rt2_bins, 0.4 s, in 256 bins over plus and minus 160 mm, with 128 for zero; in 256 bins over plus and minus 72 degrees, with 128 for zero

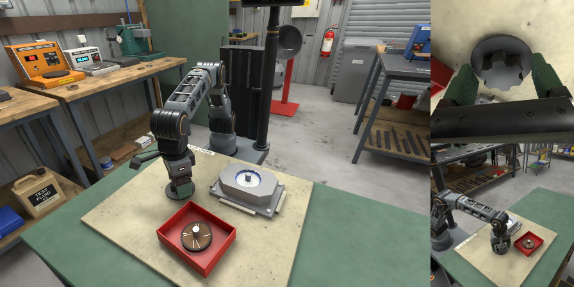R 546 129 39, 0 0 -100, -56 -83 0, 76. Base. Camera 873 452 454, -72 -44 -54, -51 86 -3

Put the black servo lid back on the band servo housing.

0 128 129 127 128 128 128 158 128 128 128
